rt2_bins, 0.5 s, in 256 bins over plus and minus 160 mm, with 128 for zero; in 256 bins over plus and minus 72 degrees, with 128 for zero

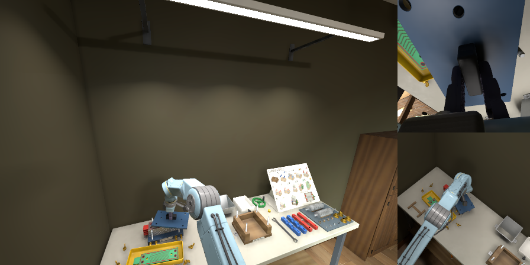R 708 128 128, 0 3 -100, 94 -33 -1, 17. Base. Camera 30 159 773, 94 -27 -21, -28 -96 0

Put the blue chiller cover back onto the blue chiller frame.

0 142 153 123 124 128 159 255 128 128 128
